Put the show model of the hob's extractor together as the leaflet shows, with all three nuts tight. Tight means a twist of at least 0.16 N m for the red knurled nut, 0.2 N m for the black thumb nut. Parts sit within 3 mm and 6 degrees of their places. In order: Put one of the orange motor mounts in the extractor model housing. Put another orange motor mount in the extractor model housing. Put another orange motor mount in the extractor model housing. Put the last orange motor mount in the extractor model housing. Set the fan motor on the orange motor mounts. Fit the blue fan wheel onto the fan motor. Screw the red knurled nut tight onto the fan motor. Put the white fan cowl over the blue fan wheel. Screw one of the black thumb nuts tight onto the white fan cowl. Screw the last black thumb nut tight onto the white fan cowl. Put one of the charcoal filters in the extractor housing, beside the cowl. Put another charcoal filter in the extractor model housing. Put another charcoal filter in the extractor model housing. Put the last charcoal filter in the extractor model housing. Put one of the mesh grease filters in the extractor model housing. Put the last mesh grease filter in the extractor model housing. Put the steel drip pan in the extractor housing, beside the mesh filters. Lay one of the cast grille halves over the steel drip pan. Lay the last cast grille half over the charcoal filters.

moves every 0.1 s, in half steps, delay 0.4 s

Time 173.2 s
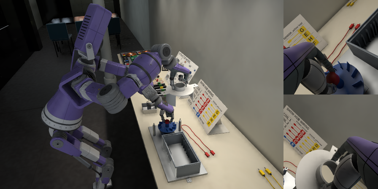C530 R541617473501600500593499535034t515514624i515580625m507545563r490543556e467598419 L529692502500600500400500510011t509471624i520436626m507455570r490458562e474640574

Lt507502500i494498500
Lt507502500i493499500
Lt505498499i495502499
Lt503492498i499509498
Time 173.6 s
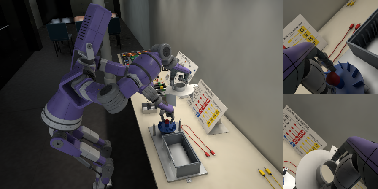C530 R541617474501600500593499536034t515514624i515580625m507545563r490543556e467598419 L529692502500600500400500510016t507475624i523432626m507455570r490458562e474640575

Lt502485497i501515497
Lt501484497i502516497
Lt498485497i502516496
hold
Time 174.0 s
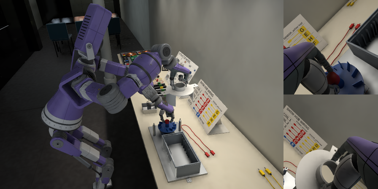C530 R541617474501600500593499535034t515514624i515580625m507545563r490543556e467598419 L529692502500600500400500510016t515475624i515432625m507455570r490458562e474640575

hold
Li503515495
Lt499485496
hold
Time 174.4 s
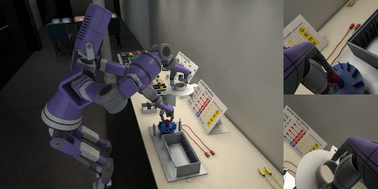C530 R541617474501600500593499535034t515514624i515580625m507545563r490543556e467598419 L529692502500600500400500510012t514472624i515435626m507455570r490458562e474640575

Li503515495
hold
Lt499485496
Lt502489497i501511497
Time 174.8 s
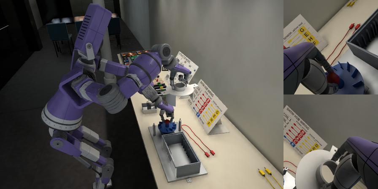C530 R541617474501600500593499535034t515514624i515580625m507545563r490543556e467598419 L529692502500600500400500510012t513472624i516436625m507455570r490458562e474640574

Lt500498499i500502499
Lt499504500i500496500
Lt499504500i500496500
Lt500503500i499497500
